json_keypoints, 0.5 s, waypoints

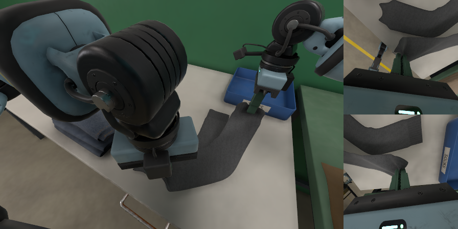R 556 -164 951, -8 3 -100, 95 -30 -8, 4. L 333 49 954, 2 -6 -100, 29 -95 7, 4. Base. Head 10 45. Camera 221 14 1224, 70 12 -71, 17 -98 0
{"right": {"points": [565.5, -167.2, 1070.2, 544.9, -160.3, 951.6, 567.2, -167.2, 949.7]}, "left": {"points": [330.5, 57.1, 1073.8, 336.0, 38.2, 954.8, 329.1, 60.8, 953.3]}, "base": [0.0, 0.0, 0.000], "head": [0.174, 0.787]}

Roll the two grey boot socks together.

{"right": {"points": [594.0, -141.7, 1046.4, 573.3, -134.5, 927.8, 596.8, -141.8, 925.8]}, "left": {"points": [359.5, 84.3, 1049.4, 365.5, 65.0, 930.5, 358.3, 88.6, 928.9]}, "base": [-0.1, -0.1, 0.000], "head": [0.173, 0.788]}
